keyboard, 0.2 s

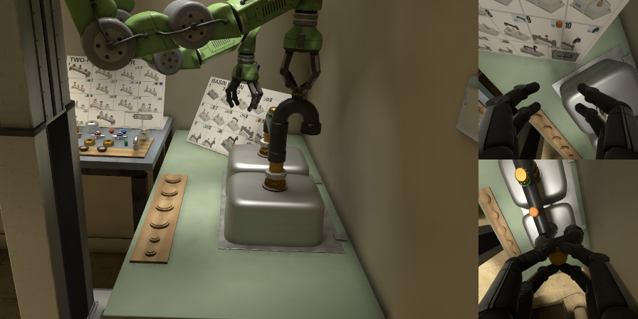R 162 230 1045, 1 100 0, 97 -1 -24, 4, tips 19 -11 146, 18 9 145, -18 9 145, -18 -6 145. L 36 394 1458, 0 100 0, 84 0 -55, 58, tips 19 37 146, 18 -37 146, -18 -37 147, -18 37 147. Base. Camera 637, 2 38 92, 100 -5 0

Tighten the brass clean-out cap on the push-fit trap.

R> a1 f1 z7 thumb 0 -3 1 index 0 5 1 middle 0 4 2 ring 0 -7 2 L> x1
